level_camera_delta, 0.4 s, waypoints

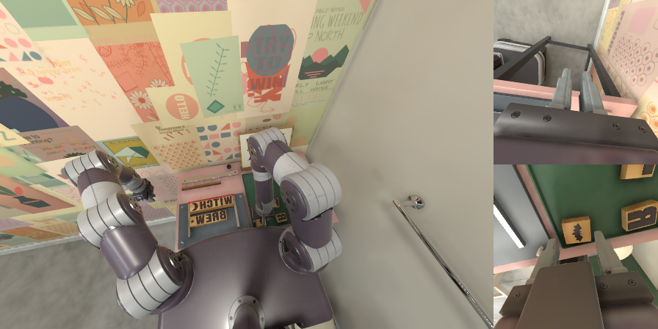R 72 826 258, 0 100 0, 99 0 12, 58. L -503 812 361, 0 100 0, -20 0 98, 17. Base. Head -12 54. Camera 896, 0 81 58, 100 0 0

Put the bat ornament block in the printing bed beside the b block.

R503545499500504499500 L499500500500500500500 B500500500
